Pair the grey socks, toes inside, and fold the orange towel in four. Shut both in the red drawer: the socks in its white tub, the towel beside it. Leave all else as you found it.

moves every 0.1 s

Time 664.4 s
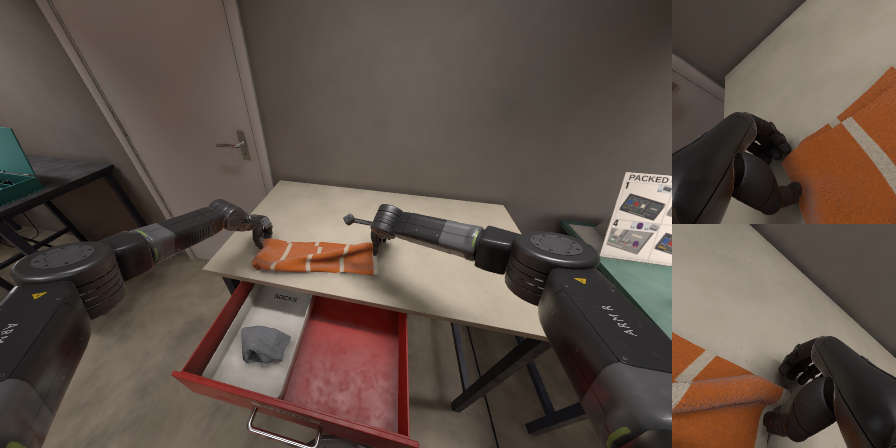C539 R535637389500600503522497598050t515514625i521579625m504579626r487579622l472582609e584570308 L437638397501600503478503402037t514479624i521427625m504428626r487427622l473425609e404569302

hold
Lt501499500
hold
Rt500504500i500497500m500496499r500497500l500497500 Lt501498500i500502500m500503499r500503500l500503500
R499499499t500507500i500495500m500494499r500495500l500495500 Lt501496500i500504500m500506499r500505500l500505500
R499499498i500495500r500495500l500495500 Li500504500m500505500r500505500l500505500
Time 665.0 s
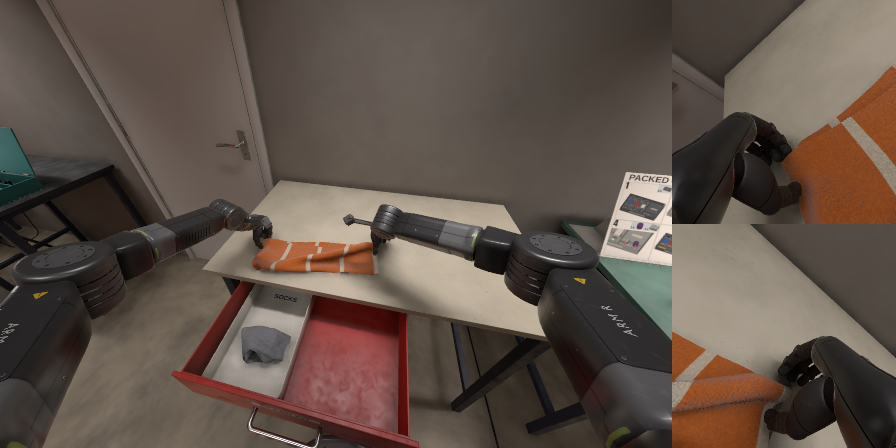C539 R535637389500600503522497598042t515519625i521576625m504575625r487576622l472578609e584570308 L437638397501600502478503402033t514479624i521430625m504432625r487431622l473429609e404569302

Rt500505500i500495500m500496500r500494500l500495500 L499504497i500504500m500504500r500505500l500505500
R500499498t500504500i500495500m500496500r500494500l500495500 Lt501496500i500504500m500504500r500505500l500505500
R500499498t500504500i500496500m500496500r500494500l500495500 Li500504500m500505500r500505500l500505500
R499499497t500504500i500495500m500496500r500494500l500495500 L500504498t500496500i500504500r500506500l500505500
Rt500505500i500495500m500496500r500494500l500495500 Li500504500m500504500r500506500l500505500
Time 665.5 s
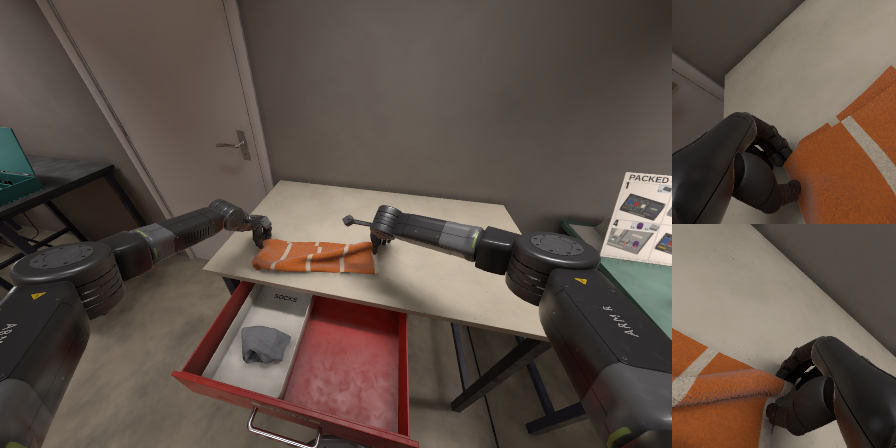C539 R534637388500600503522497598029t515524625i521568625m504568625r487566622l472570609e584570308 L437638397501600502478503402024t514476624i521436625m504438625r487439622l472437609e404569302

R499499498t500505500i500495500m500496500r500494500l500495500 L500504497t500495500i500504500m500505500r500506500l500505500
R500499498t500505500i500495500m500496500r500494500l500495500 Lt501495500i500504500r500506500l500505500
R500499497t500505500i500495500m500496500r500494500l500495500 Lt501495500i500504500m500505500r500506500l500505500
Rt500505500i500495500m500496500r500494500l500495500 L500503498t501495500i500505500m500505500r500506500l500505500
R499499498t499505500i500495500m500496500r500494500l500495500 Lt501494500i500505500m500505500r500506500l500505500
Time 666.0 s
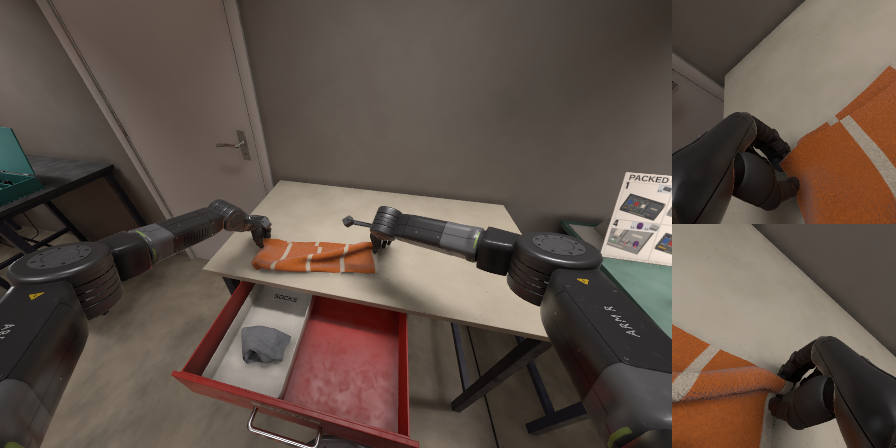C539 R534637388500600503522497598014t516532625i521560625m504562625r487557622l472562609e585570308 L437638396501600502478503402013t514472624i521443625m504446625r487448622l472445609e404569301

R499499498t499506499i500495500m500496500r500494500l500495500 Lt501494500i500505500m500505500r500506500l500505500
R499499498t500506499i500495500m500496500r500494500l501495500 Lt501494500i500505500m500505500l500505500
R499499498t500505500i500495500m500496500r500494499l501495500 Lt501494500i500506500m500505500
R499499497t500504500i500494500m500496500r500495499l500495500 Lt501493500i500506499m500504500
Rt500505500i500493499m500495500l500495500 L500504498t501497500i499504499m500501500
